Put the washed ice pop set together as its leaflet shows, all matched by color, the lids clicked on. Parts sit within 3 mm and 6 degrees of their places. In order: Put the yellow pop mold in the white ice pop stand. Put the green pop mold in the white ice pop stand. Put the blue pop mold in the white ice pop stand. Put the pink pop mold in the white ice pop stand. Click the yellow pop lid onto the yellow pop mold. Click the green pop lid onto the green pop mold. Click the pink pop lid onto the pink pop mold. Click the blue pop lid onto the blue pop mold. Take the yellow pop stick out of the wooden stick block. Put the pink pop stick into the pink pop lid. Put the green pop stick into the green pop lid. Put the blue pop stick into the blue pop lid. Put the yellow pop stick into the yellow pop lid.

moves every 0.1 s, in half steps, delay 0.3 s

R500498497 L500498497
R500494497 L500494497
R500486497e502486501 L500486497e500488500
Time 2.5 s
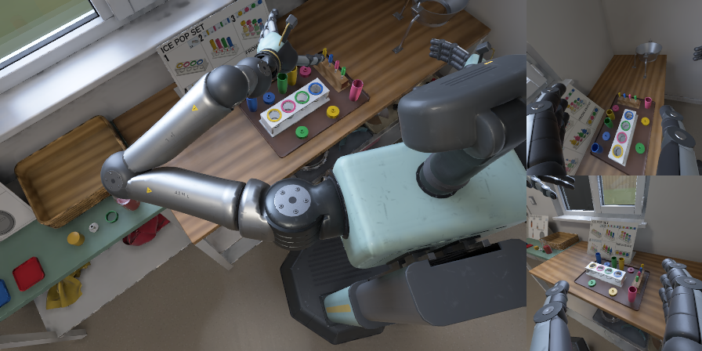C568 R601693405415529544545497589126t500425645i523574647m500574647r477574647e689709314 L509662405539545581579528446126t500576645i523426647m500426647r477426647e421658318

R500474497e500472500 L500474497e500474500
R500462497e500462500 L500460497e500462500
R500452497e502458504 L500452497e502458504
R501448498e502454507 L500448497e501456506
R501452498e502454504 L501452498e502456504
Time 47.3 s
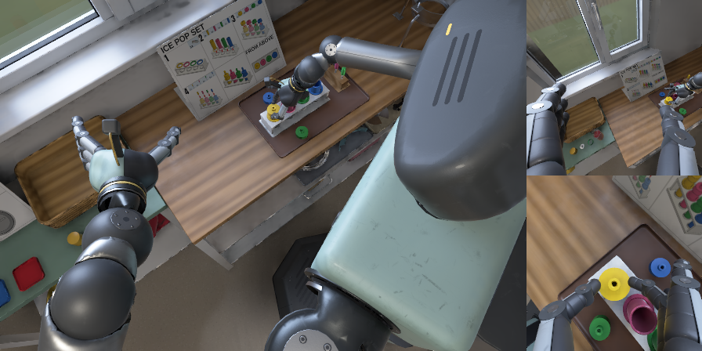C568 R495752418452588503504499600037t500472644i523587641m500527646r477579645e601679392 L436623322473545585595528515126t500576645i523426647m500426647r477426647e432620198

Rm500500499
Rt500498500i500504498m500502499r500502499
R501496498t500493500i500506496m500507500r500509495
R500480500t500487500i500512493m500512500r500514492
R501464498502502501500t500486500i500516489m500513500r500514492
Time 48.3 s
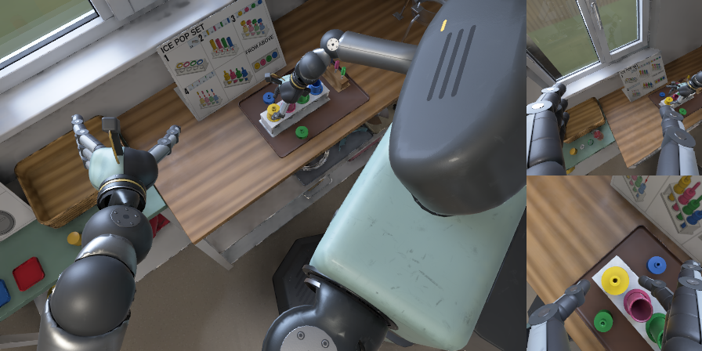C568 R497745417452588506511499599070t500456645i523595635m500543646r477595636e605677392 L436623322473545585595528515126t500576645i523426647m500426647r477426647e432619198

R550498474500534500500i500504496r500504496
R548498472500534500500i500504496
R547500474500534500500e539514446
R545514477500534500500i500506494e532532420
R540530479501534498500i500507494e523542405
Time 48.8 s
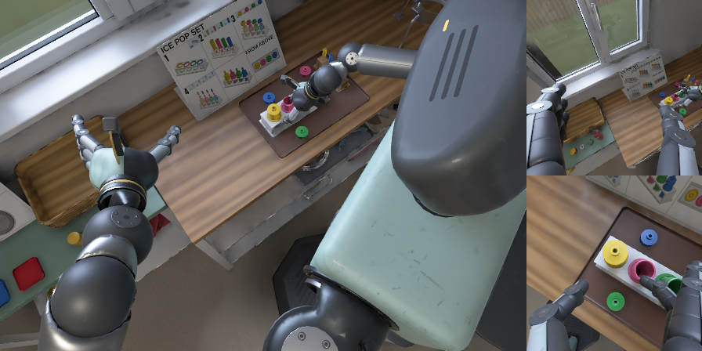C568 R510745410456588520540499592071t500455645i523598633m500544646r477598633e618676384 L436623322473545585595528515126t500576645i523426647m500426647r477426647e432619198

R532552480501530498500e516532420
R523568485500524500500i500504496e508516452
R513562493500516500500i500501499e501510477
R507544498503508500500e496508492
R501522498e496504499
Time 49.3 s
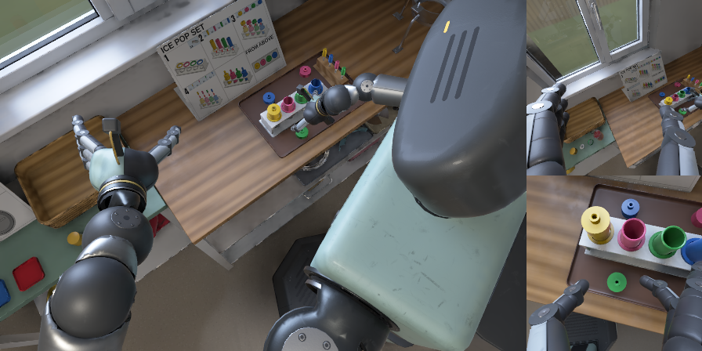C568 R519756405464588531564500576071t500455645i523603629m500544646r477598633e624683365 L436623321473545585595528515126t500576645i523426647m500426647r477426647e432619198

hold
R501498498500500500500
hold
hold
R499514502t500502500m500498501
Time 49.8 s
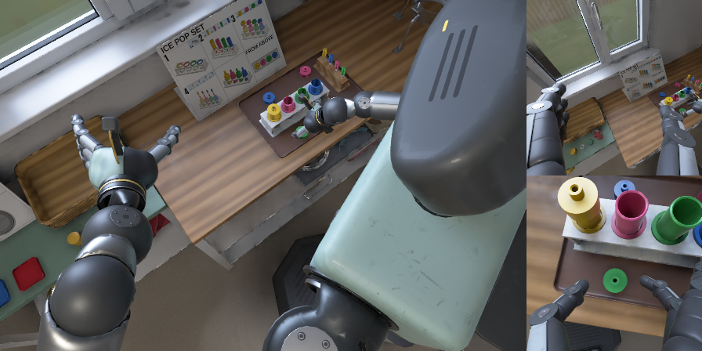C568 R520762405465588533567499574071t500455645i523603629m500544646r477598633e624684364 L436623322473545585595528515126t500576645i523426647m500426647r477426647e432619198

R499528502t500505500m500495501
R499538502
R500542500t500505500m500495500
R501536498t500505500m500495500
R503524500t500505500m500495500
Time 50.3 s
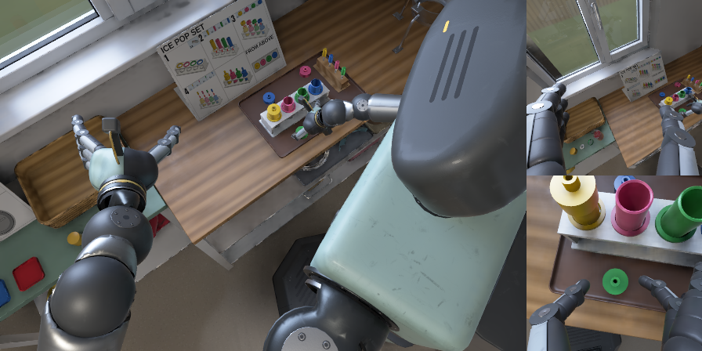C568 R520767406466588533567499574065t500458645i523603629m500540647r477598633e622685363 L436623322473545585595528515126t500576645i523426647m500426647r477426647e432619198

R501512498t500505500m500495500
R501502498t500505500m500495500
Rt500505500m500495500
Rt500505500m500494500
Rt500505500m500494500
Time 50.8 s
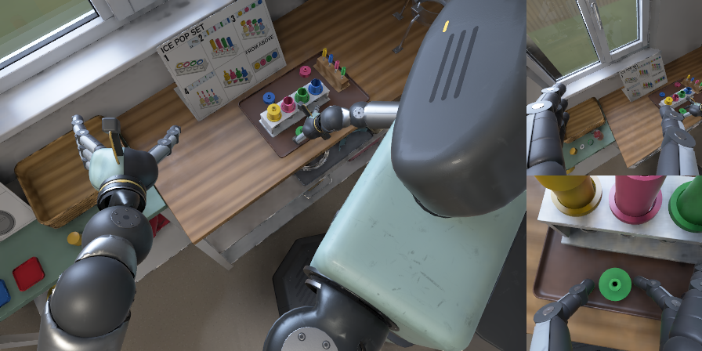C568 R519773406465588533567499574053t500464645i523603629m500534647r477598633e620687363 L436623322473545585595528515126t500576645i523426647m500426647r477426647e432619198

R503496500t500505500m500494500
R503484500t500505500m500494500e505494507
R501468498t500506498m500490497r500504497e510490510
R505452497500494500500t500519494i500496503m500471488r500501499
R511438493500488500500t500531488i500494505m500455476r500498502
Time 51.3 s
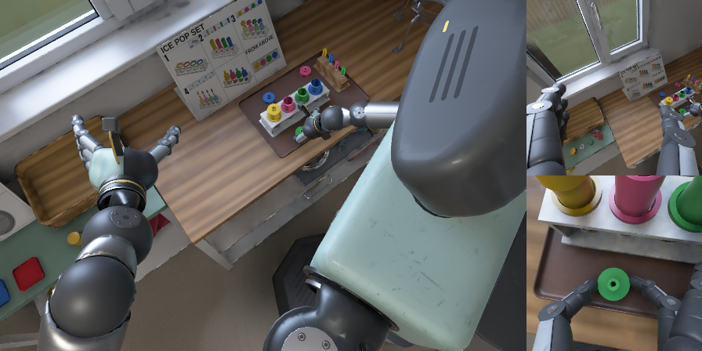C568 R520772406465588533567499574042t500469645i523603629m500528647r477598633e620686363 L436623322473545585595528515126t500576645i523426647m500426647r477426647e432619198

R513424493500482500500t500534485i500494505m500452472r500493505e532468518
R515418497499478502500t500535485i500494505e533460529
R518430512499472502500i500494505r500494505
R518452528500468500500i500493505r500493504
R518472541500466500500i500493505r500493504
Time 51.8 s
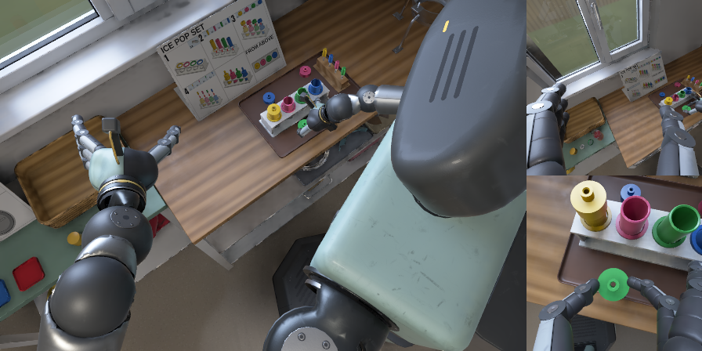C568 R522754404461588528558499582037t500471644i523596634m500525646r477594636e628679368 L436623322473545585595528515126t500576645i523426647m500426647r477426647e432619198

R518486548500466500500r500493504
R516492550498466499500i500495503r500493504
R516492550500464500500r500493504
R516492550500466500500
R516492547500470500500i500497501r500495502
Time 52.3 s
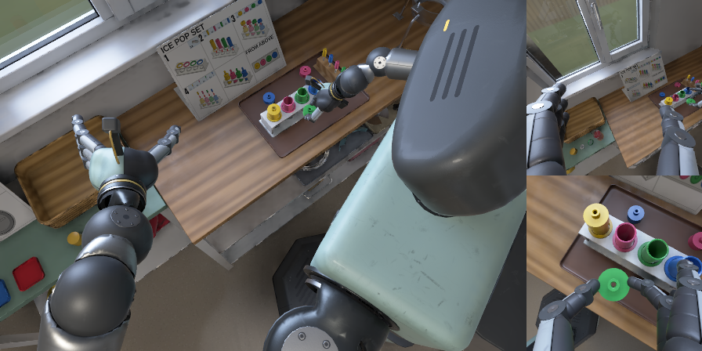C568 R526747415455588515530499595037t500471644i523588640m500526646r477585641e630668380 L436623322473545585595528515126t500576645i523426647m500426647r477426647e432619198

R512492533499476502500
R509496520499484502500i500497502
R505498509500492500500i500495502
hold
Ri500498501
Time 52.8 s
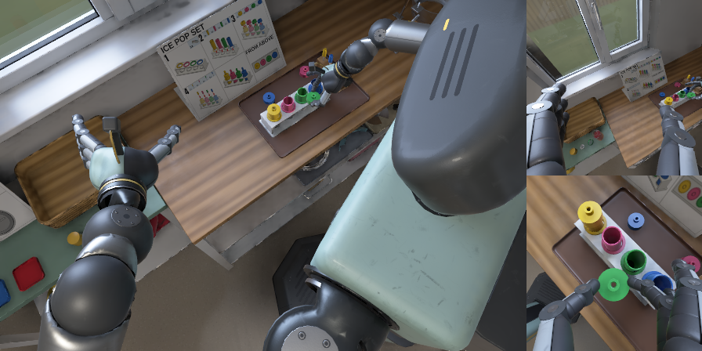C568 R529745425452588503505499600037t500471644i523583643m500526646r477578645e628661389 L436623322473545585595528515126t500576645i523426647m500426647r477426647e432619198

R500498497i500498501
R498498499
R490500510
R478502524
R465502536
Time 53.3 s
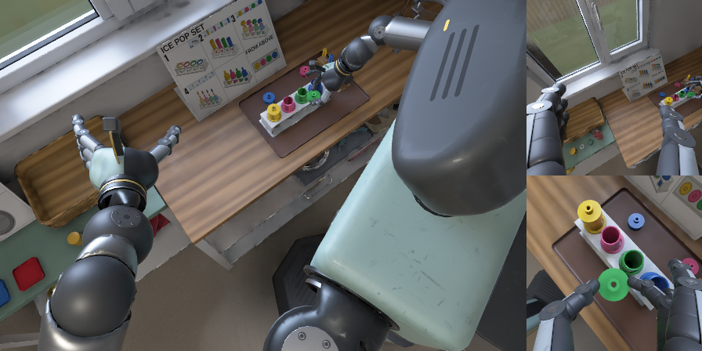C568 R529745426452588503504499600037t500471644i523579645m500526646r477578645e628661390 L436623322473545585595528515126t500576645i523426647m500426647r477426647e432619198

R463504539
R470512530
R485520516
R496520505
R500516500
